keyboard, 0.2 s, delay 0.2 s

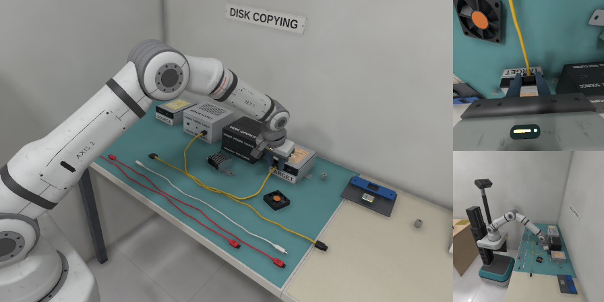R 203 576 829, 22 93 29, -79 0 61, 30. Base. Camera 637, 4 54 84, 100 -7 0

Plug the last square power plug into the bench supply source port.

> d1 r12 s26 e8
